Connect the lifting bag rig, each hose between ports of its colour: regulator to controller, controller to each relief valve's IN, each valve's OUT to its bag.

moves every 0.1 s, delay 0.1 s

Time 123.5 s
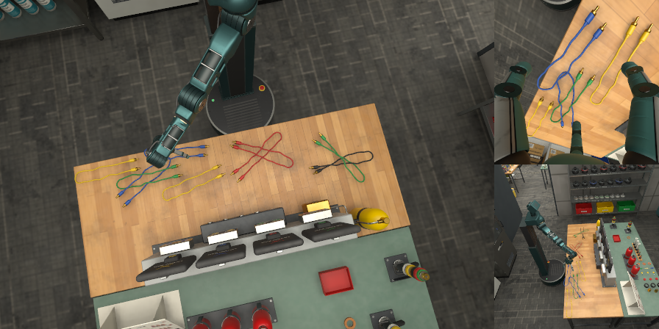C582 R408820309500600500525500403148t500416653i573542653m427542653e448752347

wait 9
R501501500500501500500
R505506497499506501500t500506500i495497500m505497500
R511512494497512503500t500512500i490494500m510494500e502487494
R518518492497518504500t500511500i490494500m510494500e506485494
R522522491496523505500t500509500i491495500m509495500e508494494
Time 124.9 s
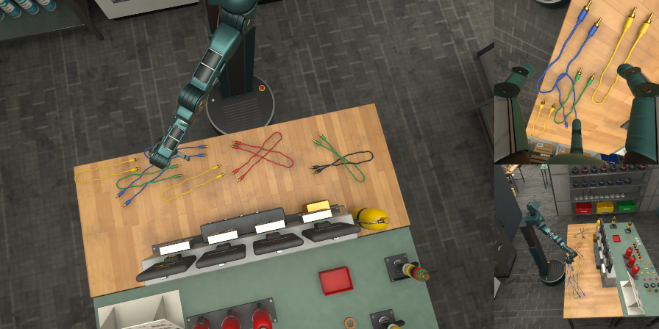C582 R412824307497600497513498401134t500425653i565538653m435538653e448750346

R525524492496526505500t500506500i491495500m509495500
R524523493497526506500t500505500i491495500m509495500
R525523493497526506500t500505500i491495500m509495500
R525523493497526506500t500507500i491495500m509495500
R520518494497521505500t500508500i491495500m510495500
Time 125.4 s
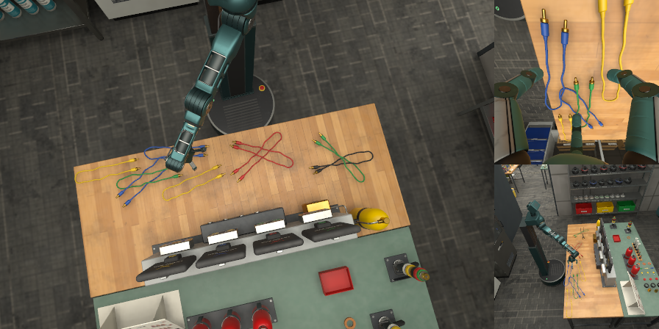C582 R425837303484599495466490406108t500434653i552530653m448530653e454750343

R510510497498511502500t500508500i490494500m510494500
Rt500508500i490494500m510494500
Rt500508499i490494495m510494494
Rt500508500i490494490m510494490
R500500500500500500500t500508500i490494486m510494486
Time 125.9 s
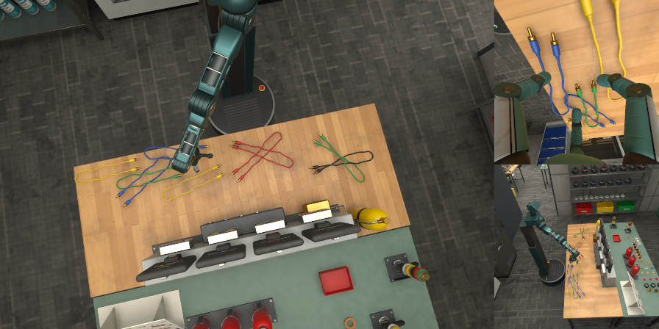C582 R429841302481598496453487413075t500447652i537521650m463521650e457753342

Rt500512495i490494488m510494489
R501500500t500512491i490494493m509495493
Rt500511487i497498497m503498497
Rt500511488i497498499m502499499
Rt500510493i498499500m502499500
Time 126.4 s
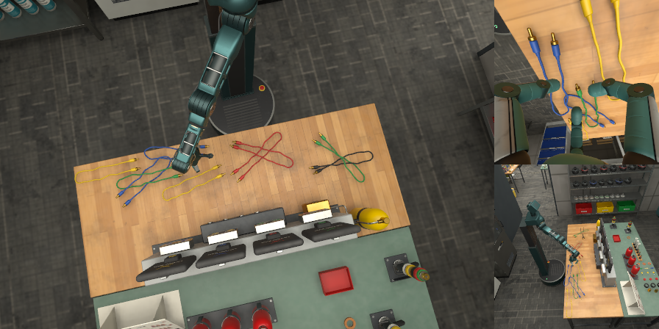C582 R429841302480598496453487413045t500464642i524514637m475514637e457753342

Rt500508497i498499500
Rt500501502i495497497m506497497
R501500500500501500500t500494503i499500500m501499500
R506503498500506501500t500498499
R513507496500512502500t500506497i499499500m501499500
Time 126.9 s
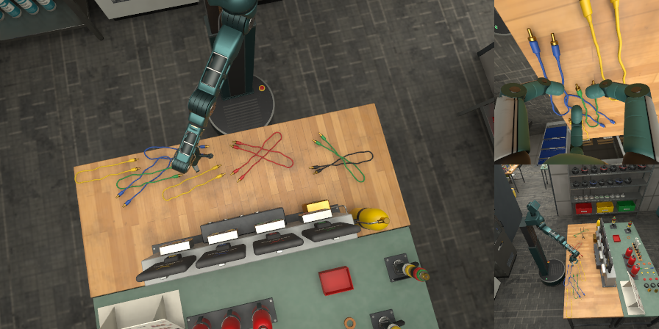C582 R429841301480598496451487414036t500469639i521512636m479512636e457753342

R522511497500519504500t500506497i501501500m499501500
R527512498500523504500
R521508499500518503500
R509503500500508501500
R501500500
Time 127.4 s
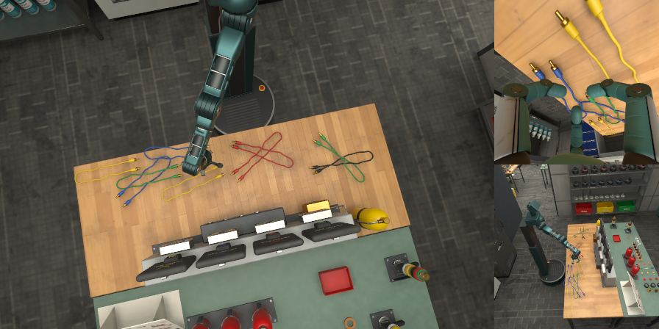C582 R440845300474597504428483433035t500474636i522513636m478513636e462756341

hold
hold
hold
R506503499500505501500
R512506498500511502500
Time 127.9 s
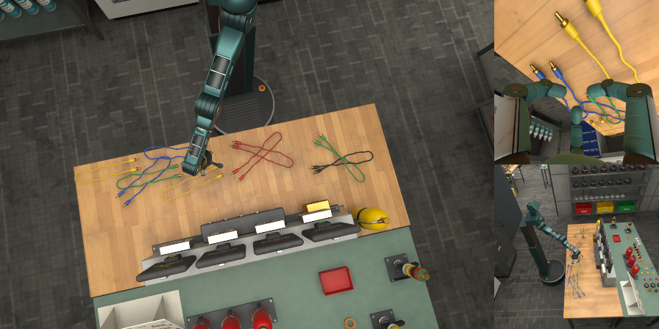C582 R439846300475597504427483434035t500474636i522513636m477513636e462756341

R518508498500516503500
R521508499500518504500
R515505499500512503500
hold
hold
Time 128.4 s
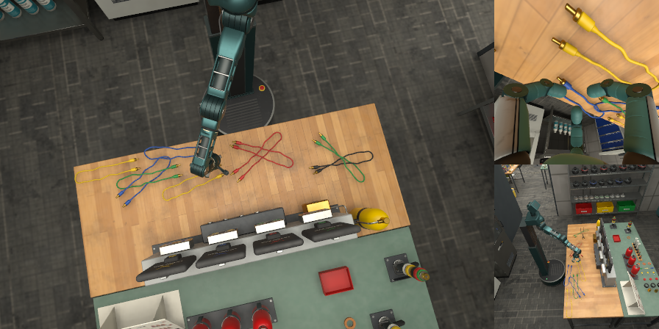C582 R448849300471595511414479454035t500474636i522513636m477513636e467757340

hold
hold
hold
hold
R501501500500501500500
R502502498500502501500
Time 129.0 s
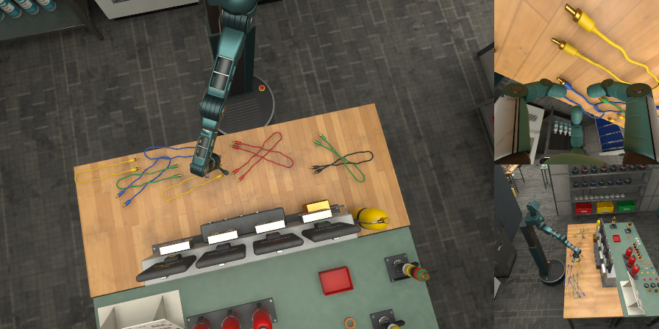C582 R448849300471595511414479453035t500474636i522513636m477513636e466757340

R503504497499503502500
R504505496499504503500
R506505495498506503500e507519505
R508507495498507504500e509522507
R509507495497508504500e510524507
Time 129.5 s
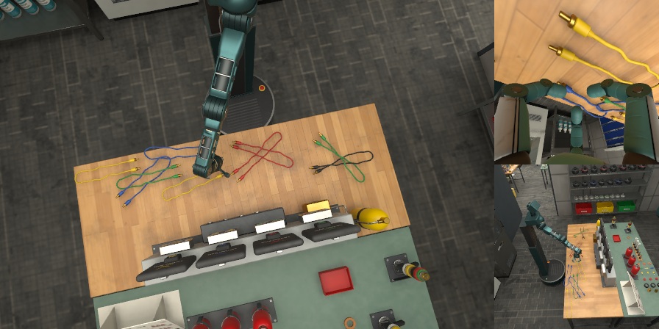C582 R449851298469594511412475460035t500474636i522513636m477513636e469764342

R512507496497509504500e512527509
R513506497497510505500
R515506500497511505500
R517505503496511504500
R519505506496511503500
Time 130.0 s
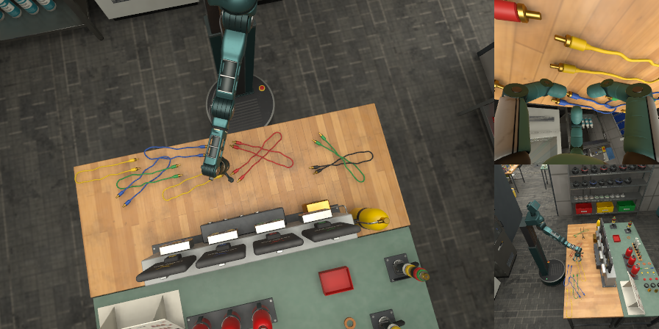C582 R456854297463592513409466478035t500474636i522513636m477513636e475777347

R521504509496512503500
R521502511496512502500
R522500514496512501500
R522499516496511501500
R521498518496511501500
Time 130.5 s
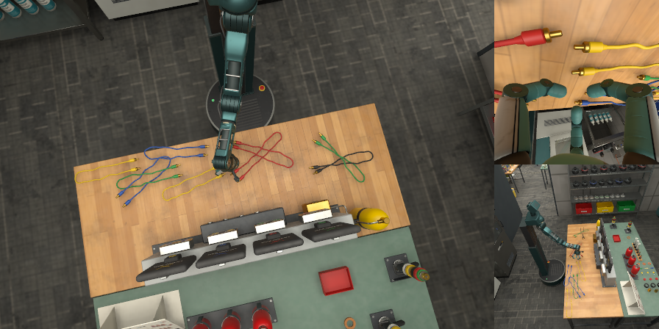C582 R467856302462591514408461501035t500474636i522513636m477513636e483793359

R520497519497510500500
R519497519498509500500
R517497518498509500500
R515496517498508499500
R512496515498506499500
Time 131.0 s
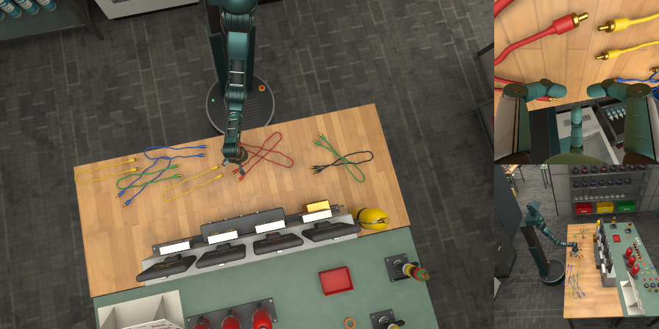C582 R478854312464592516410461521035t500474636i522513636m477513636e488803372

R510497513498505499500
R508498510499504499500
R505498507
R502499503500501500500
hold
